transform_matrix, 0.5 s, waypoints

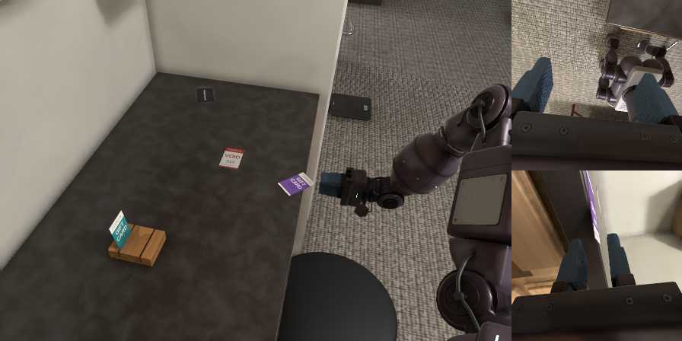R 485 -616 1, 100 3 1, -1 0 100, 26. L 510 367 103, 0 0 -100, 0 -100 0, 94. Camera 528 200 770, 13 -72 -68, -98 -21 3
right matrix: -0.034 -0.007 0.999 0.485 0.999 -0.003 0.034 -0.616 0.003 1.000 0.007 0.001; gripper: 0.026
left matrix: 1.000 0.000 0.003 0.510 0.000 -1.000 0.002 0.367 0.003 -0.002 -1.000 0.103; gripper: 0.094

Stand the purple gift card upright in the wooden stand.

right matrix: -0.033 -0.005 0.999 0.520 0.999 -0.004 0.033 -0.613 0.004 1.000 0.006 0.003
left matrix: 1.000 0.000 0.002 0.510 0.000 -1.000 0.002 0.367 0.002 -0.002 -1.000 0.103
